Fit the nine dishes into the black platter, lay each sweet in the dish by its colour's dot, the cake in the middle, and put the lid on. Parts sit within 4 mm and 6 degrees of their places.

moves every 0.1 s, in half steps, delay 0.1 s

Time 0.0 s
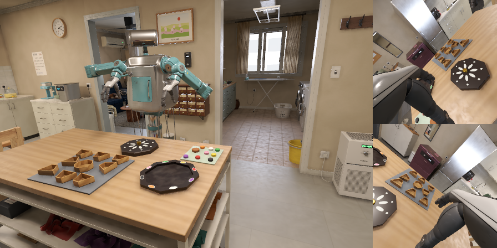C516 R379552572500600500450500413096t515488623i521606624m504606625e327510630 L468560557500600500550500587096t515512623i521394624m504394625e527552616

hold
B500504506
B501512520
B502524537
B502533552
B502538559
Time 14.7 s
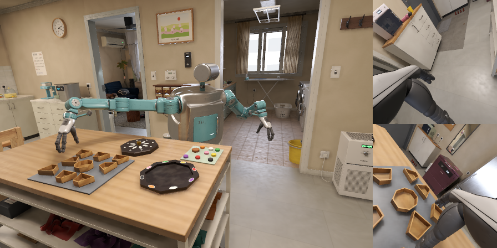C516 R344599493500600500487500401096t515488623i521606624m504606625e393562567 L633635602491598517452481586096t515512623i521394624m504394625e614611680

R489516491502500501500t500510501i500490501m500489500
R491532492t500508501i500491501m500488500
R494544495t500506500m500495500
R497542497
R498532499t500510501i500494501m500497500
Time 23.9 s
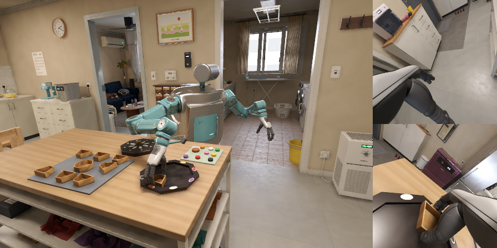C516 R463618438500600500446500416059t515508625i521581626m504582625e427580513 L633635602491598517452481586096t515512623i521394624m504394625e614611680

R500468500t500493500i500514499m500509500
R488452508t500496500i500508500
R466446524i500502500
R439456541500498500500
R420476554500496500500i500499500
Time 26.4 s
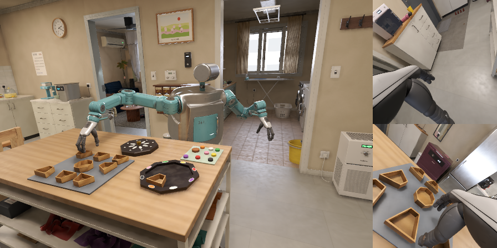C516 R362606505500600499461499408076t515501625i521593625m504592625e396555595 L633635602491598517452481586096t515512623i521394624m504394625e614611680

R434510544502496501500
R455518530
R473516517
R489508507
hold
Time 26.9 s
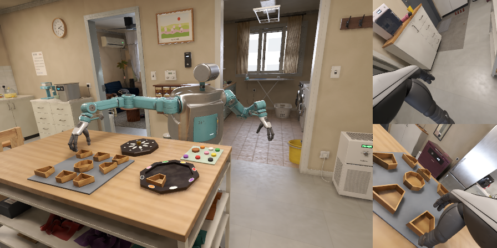C516 R346609515500600500463500407076t515501625i521593625m504592625e396561596 L633635602490598517452481586096t515512623i521394624m504394625e614611680

R500500500
hold
R498502499t500502500i500498500m500497500
R498512496500498500500t500504500i500495500m500495500
R498524496m500495500
R498532496t500504500i500495500m500495500
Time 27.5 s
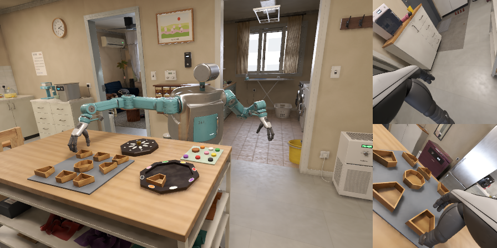C516 R346611515500600500464500407070t515503625i521589625m504588625e396562596 L633635602491598517452481586096t515512623i521394624m504394625e614611680

R498532499t500504500i500495500m500495500
R500526500t500504500i500495500m500495500
R500518500t500504500i500495500m500495500
Rt500504500i500495500m500495500
R500502500t500504500i500495500m500495500
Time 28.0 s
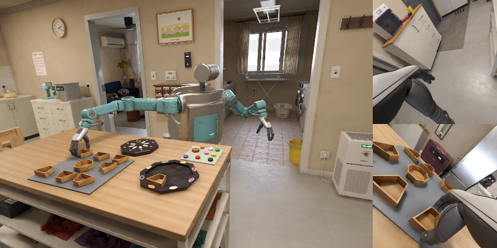C516 R346618515500600500464500407058t515509625i521582625m504581625e395566595 L633635602491598517452481586096t515512623i521394624m504394625e614611680

Rt500499500i500499500m500501500
Rt500504500i500498500m500499500
Rt500510499i500495499m500498499
Rt500515499i500492499m500495499
Rt501513499
Rt501514499i500490499m500494499
hold
Ri500491499
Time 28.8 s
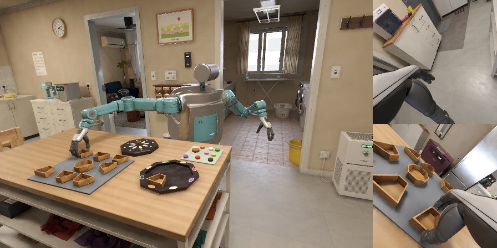C516 R346618515500600500464500407054t515510624i521579625m504580625e395566595 L633635602491598517452481586096t515512623i521394624m504394625e614611680

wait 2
R500480500
R503458497500498500500
R515440491500492500500
R529434483500484500500
R556450468502470501500
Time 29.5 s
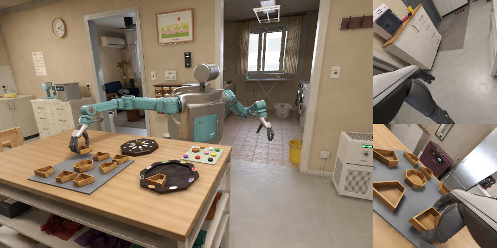C516 R347610514500600500466500406054t515510624i521579625m504580625e395563595 L633635602491598517452481586096t515512623i521394624m504394625e614611680

R579474456500456500500
R591492448500448500500
R592498446500446500500
R592500446501446498500
R592500446501448498500
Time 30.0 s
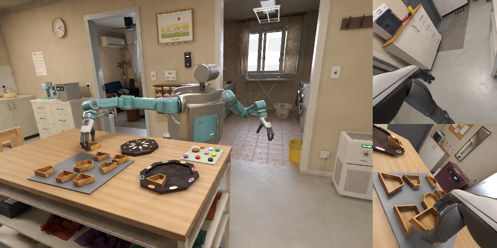C516 R367603503499600500504500400054t515510624i521579625m504580625e394562591 L633635602491598517452481586096t515512623i521394624m504394625e614611680

R592502446500448500500
R592502446500448500500
R592500446500448497500
R592500446501448498500
R591500448500448500500
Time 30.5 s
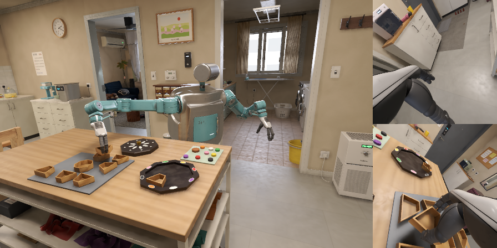C516 R391603489499600500550500413054t515510624i521579625m504580625e393565577 L633635602491598517452481586096t515512623i521394624m504394625e614611680

R592500446500448500500
R592500446500448500500
R592502446500448500500
R591502448498448499500
R592500446501448498500
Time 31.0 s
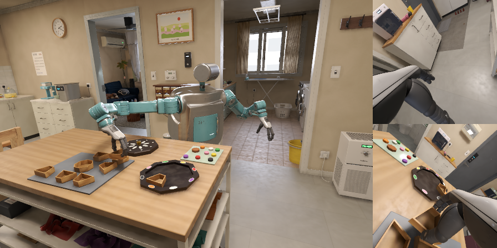C516 R416603475499600500584501446054t515510624i521579625m504580625e395566555 L633635602491598517452481586096t515512623i521394624m504394625e614611680

R592500446500448500500
R594500447500448500500
R591500448500448500500
R591502448500448500500
R586506451500452500500
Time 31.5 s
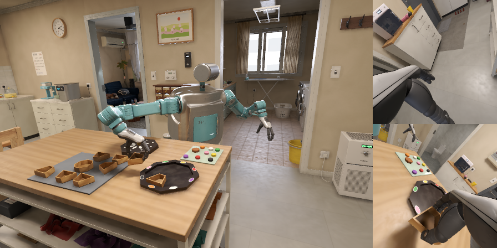C516 R440604461500600500600500491054t515510624i521579625m504580625e408567529 L633635602491598517452481586096t515512623i521394624m504394625e614611680

R575510458500460500500
R552518470499472502500
R531524481499482502500
R512518492e518498487
R504508498500498500500
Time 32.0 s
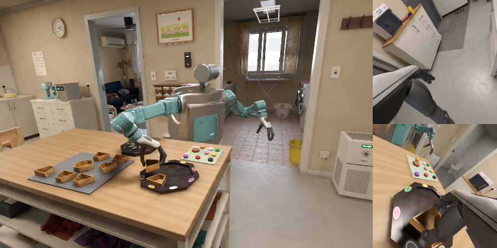C516 R457607452499600500597501524054t515510624i521579625m504580625e427568511 L633635602491598517452481586096t515512623i521394624m504394625e614611680

R500500500
hold
hold
R498502499
R494506498
R497508497
